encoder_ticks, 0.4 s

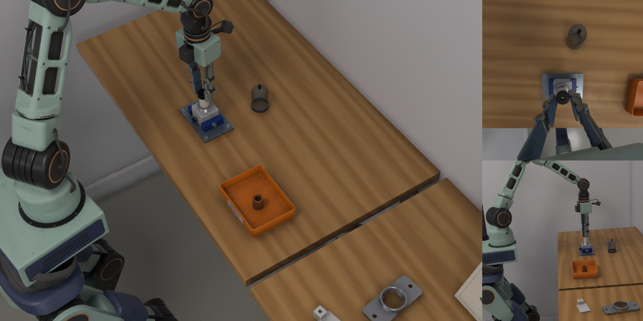R joints -28 27 -28 103 16 53 168, 506 50 117, 0 0 -100, 10 -99 0, 29. Torso joints 349. Camera -272 -1069 1499, 39 49 -78, 76 -65 -3
1725,2360,1726,3222,2225,2656,3955,29,349

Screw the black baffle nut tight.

1723,2360,1726,3222,2225,2656,3961,44,349
